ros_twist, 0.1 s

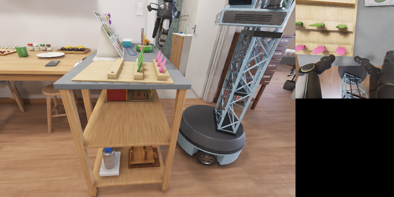R 457 409 987, 13 4 -99, 37 -93 1, 57, tips 0 -42 176, 30 122 159, 0 39 178, -30 123 159. Base. Camera 262 1193 1072, 27 -83 -48, -94 -33 5

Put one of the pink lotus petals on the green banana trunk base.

twist: {linear: {x: -0.014, y: 0.031, z: -0.034}, angular: {x: -0.01, y: -0.02, z: -0.07}}
gripper: {position: 0.057}
thumb: {thumb_x: 0.000, thumb_y: 0.000, thumb_z: 0.000}
index: {index_x: 0.000, index_y: 0.000, index_z: 0.000}
middle: {middle_x: 0.000, middle_y: 0.000, middle_z: 0.000}
ring: {ring_x: 0.000, ring_y: 0.000, ring_z: 0.000}
cmd_vel: {linear: {x: 0.000, y: 0.000}, angular: {z: 0.00}}
